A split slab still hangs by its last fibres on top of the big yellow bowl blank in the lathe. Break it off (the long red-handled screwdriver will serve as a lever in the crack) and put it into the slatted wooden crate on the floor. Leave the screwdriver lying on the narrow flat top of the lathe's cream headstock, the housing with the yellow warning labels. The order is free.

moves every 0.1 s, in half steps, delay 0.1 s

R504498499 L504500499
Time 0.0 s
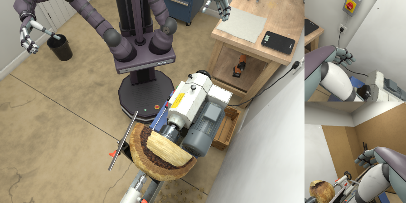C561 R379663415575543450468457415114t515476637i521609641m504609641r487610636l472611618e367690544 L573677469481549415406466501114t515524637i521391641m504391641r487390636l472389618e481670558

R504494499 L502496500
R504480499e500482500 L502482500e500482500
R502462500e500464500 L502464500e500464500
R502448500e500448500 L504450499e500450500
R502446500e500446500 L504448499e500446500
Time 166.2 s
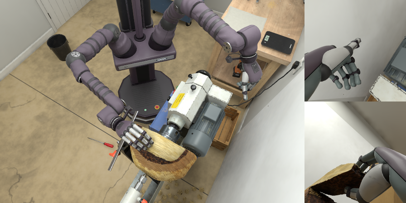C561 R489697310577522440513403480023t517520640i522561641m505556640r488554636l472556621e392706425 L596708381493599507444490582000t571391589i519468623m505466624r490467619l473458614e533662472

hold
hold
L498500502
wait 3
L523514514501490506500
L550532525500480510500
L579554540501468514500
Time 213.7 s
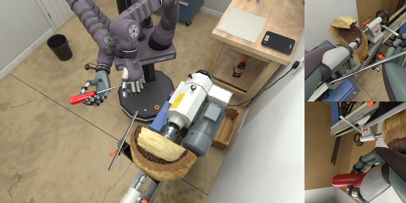C561 R425675351465450421530574440018t514525639i520561641m504555640r488551634l471554620e398650483 L460693376457590496443477579000t571391589i523420619m505416627r487422621l469432603e518656480

Le537518472
Le537520470
Rr500503501l500498500 Le537522468
Le536526467
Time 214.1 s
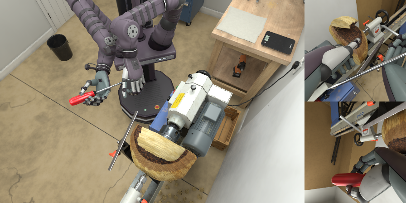C561 R425675351465450421530574440018t516525639i520561641m504555639r488550634l472556620e398650483 L460693376457590496443477579000t571391589i523420619m505416627r487422621l469432603e524659475

Le534530465
Rt505533488r500499499l501501500 Le532534463
Le529536460
Rr500497499 L501498504e527538460
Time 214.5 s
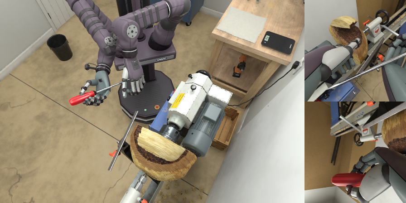C561 R425676351465450421530574440018t516525639i520561641m504555639r488551634l473555620e398650484 L460693376457590496443477579000t571391589i523420619m505416627r487422621l469432603e530664469

L484504513502498500500e508530466
L465514527506494497500e483518477
Rr500503501l499499500 L450520536507492493500
L448522537509492492500
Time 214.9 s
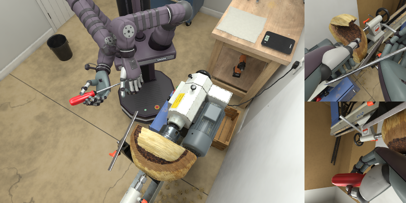C561 R425676351465450421530574440018t516525639i520561641m504555639r488550634l473555620e398650484 L455695379459591497441476577000t571391589i523420619m505416627r487422621l469432603e529668465

L465516527
Rr500498499l500501500 L483508516504496497500
hold
L501498504
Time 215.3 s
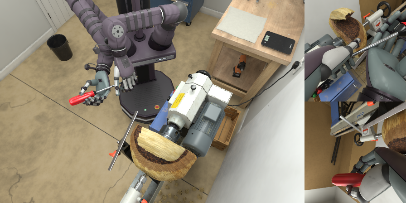C561 R425676351465450421530574440018t516525639i520561641m504555639r488550634l472555620e398650483 L451698383462592498438475574000t571391589i523420619m505416627r487422621l469432603e525668464

hold
hold
L507504495496508503500i499516490m500518490r501516490l502513491
L513508485491514508500
L520512478490518510500i499515490m500517489r501515489l501512491
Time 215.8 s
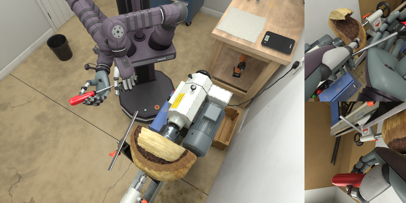C561 R425676351465450421530574440018t516525639i520561641m504555639r488550634l472556620e398650484 L451698381460592498441476577000t571391589i522434611m505431618r488436612l471443595e527668464

L520512478488518511500i500512488m500513487r501513487l501510489
L513508485i500511488m500512487r500511487l501508489
L507504493494506503500i500509487m501510486r500509486l500507489
Li500506487m501508486r500507486l500505489
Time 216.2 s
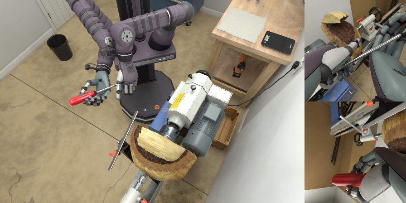C561 R425676351465450421530574440018t516525639i520561641m504555639r488550634l472556620e398650484 L453700378456590497448477583000t571391589i521448596m505447602r488450596l472454582e533668464

Li500506487m500507485r500507486l500505488
Li500506486m500508485r500507486l500504488
Rt504533488i499469485m500498499r500501501l500499500 Li500506486m500507485r500506485l500503488
Li500501499m500501499r500501499l500500499
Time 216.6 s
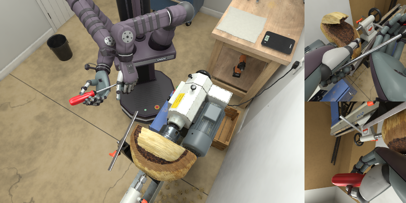C561 R425675351465450421530574440018t515525639i519561641m504555640r488550634l472555620e398650484 L453700378456590497448478583000t571391589i522456577m505457582r489459576l472460565e533668465

Lt498499500i501500500m500499500r500499500l500500501
Lt496498499i500500499m500500499r500500499l501500500
Li500500498m500500498r500500499l500500499
Lt496498499i500500498m500500497r500500498
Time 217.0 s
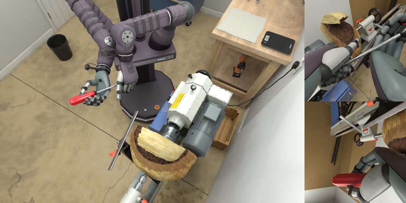C561 R425676351465450421530574440018t514526639i518561641m504556640r488550635l472555620e398650483 L453700378456590497448478583000t568389588i522456576m505457580r489459576l472460565e533668465

Lt495498499i500500498m500500497r500500498l500500499
Lt495498499i500500497m500500496r500500497
Lt495498499i500500497m500500496r500500497
Li500500497m500500496r500500497l500500499
Lt497499500i500500497m500500497r500500497l500500499
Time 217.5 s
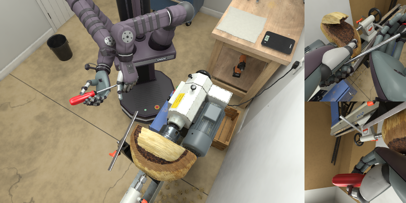C561 R425676351465450421530574440018t514526639i518561641m504556640r488550635l472555620e398650483 L453700378456590497448478583000t562387587i522456573m505456575r489459572l472460564e533668465

Li500500497m500500497r500500497l500500499
Li500500497m500500497r500500497l500500499
Li500500497m500500497r500500497l500500499
Li500500497m500500497r500500497l500500499
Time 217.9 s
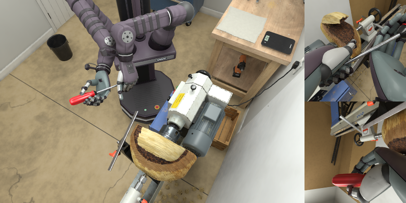C561 R425676351465450421530574439018t514526639i518561641m504556640r488550635l472555620e398650483 L453700378456590497448478583000t560386587i522457569m505456571r489459568l472460563e533668465

Li501500497m500499497l500500499
Li501499497m500499497r500500498l500500499
Li500499497m500499497r500499498l500500499
Li500499497m500499497r500499498l500500499
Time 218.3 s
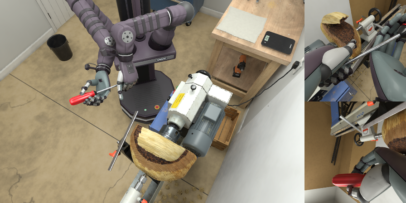C561 R425676351465450421530574439018t514526639i518561641m504556640r488550635l472555620e398650483 L453700378456590497448478583000t560386587i523456565m505456568r488459565l472460562e533668465

Lm500499497r500499498
R501492506500498502500 L505492503500502500500i500499497m500499497r499499498l500500499
R502488508498498502500 L509488502497504496500m500499497r499499497
R500484510499498504500 L512480500495506495500i500499497m500499497l500500499
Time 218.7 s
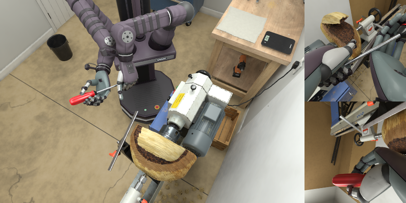C561 R425675352465449421529574440018t514526639i518561641m504556640r488550635l472555620e398649484 L454700378456590497449478583000t560386587i522457563m505457566r488459563l472460560e533668465

R500482510497498507500 L512476500490508492500m500499497
R498478511497496507500t505532489i501469484m500496498r500501500l500501500 L514472497488508490500i500499497m500499497r500499497l500500499
R498474513495494507500 L516468497484510489500m500499497e507496503
R499472515496494509500 L517466495481510487500i500499497m500499497r500499497e507494507
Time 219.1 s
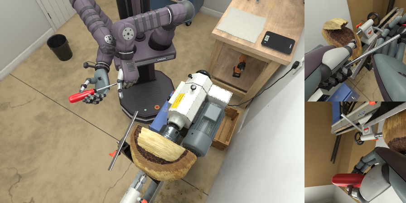C561 R425672353468447421528574439018t514525639i520561641m504556640r488551635l472555620e401648488 L456696377461592494452485586000t560386587i522458562m505458564r488459561l472460559e533667466

R499470515496496511500r500499500l500499500 L519464492479510486500t499500499i501499498m500499497r500500498l500500499
R499468515496496511500 L519462492475510485500t498499499i501500498m500500498
R501466516496494511500 L519458490472508483500
R501466518494494511500 L520458490470508483500m500500498
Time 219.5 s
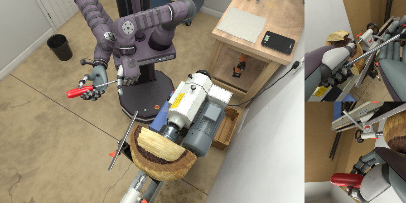C561 R425667355474443422525574438018t514525639i521560640m503556640r488551635l472555620e405646494 L459690374468593484457501590000t558385586i523459560m505459562r488460560l472460558e535665469

R501466518494494511500t506534488r500501500l500501500 L522458488468508482500t501501500
R501468518494494511500 L520458488468510482500i500499498
R501468518494494511500 L520458488466510482500m500499498
R503468518494494511500i498471486r500496498l500499500 L520458488466508482500
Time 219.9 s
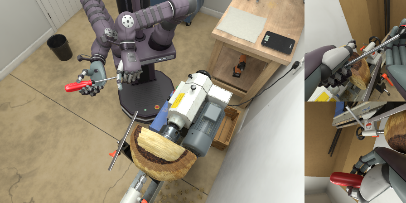C561 R425661357480440423523574436019t514524639i521560640m503556641r488553636l472556621e409644499 L463683371477592468463522590000t559386586i523459559m505460561r488460560l472460558e537662473

R503468518496494511500 L520458488466508484500i500499498r500499498e519492517
R503470518496494511500 L518460488469508486500m500499498
R503472516496494511500 L518460486469508486500i500500501m500500501r500500501l500500501
R503474516496494511500t505534488i497472486m501496497r501497498l501496498 L516464489471508487500i500500501m500500501r500500501
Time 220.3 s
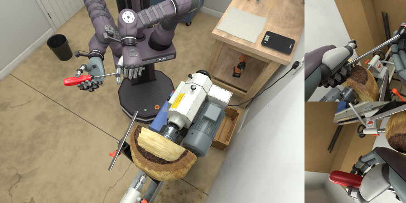C561 R426656360485437424520573435019t515524639i522559640m503556641r487553636l471558622e412644504 L466676367484586451470543585000t559386586i523460558m505461560r488461559l472460558e541661476

R503476514496494509500 L514468489473508489500m500499500
R505478513496496509500 L513472491476506492500i500499500m500499500
R504484511497496507500t502538486i490477489m500498499r501494497l501496499 L509476494480506494500
R503490507 L507484497487504496500
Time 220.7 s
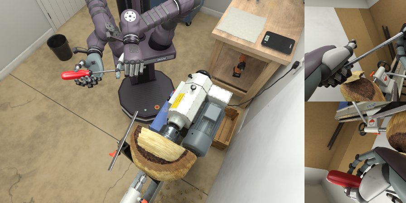C561 R427652362489434425518573434019t518521640i530555638m504555639r487554636l472557621e414644506 L468671364487578438477558578000t559386586i523460559m505460561r488461560l472460559e543660478

R503494506e507498505 Li500498497m500499496r500499497l499500498
Rt502525489i499487497m500490497r500498500 Li500499500m500499500r500499500l499500500
Li500499500m500499500
Rt504524489i499484495m500492497r500499500 Li500498498m500498497r500499497l500500499
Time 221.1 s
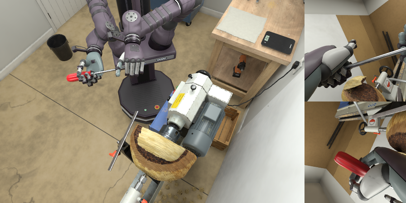C561 R427652362491434425518573434000t515541635i521548637m504549637r488548634l473553620e415644507 L469669363488575435479562576000t559386586i523460559m505461561r488461560l471460559e544660479

Rt505524489i497481492m501493498
Ri496481492m501492498r500498500
Rt505520491i498482492r500500501l500501500 Lm500499497r500499497l500500499
R502500502t504503498i503494496m500504500r499510502l499509502 Lm500499497
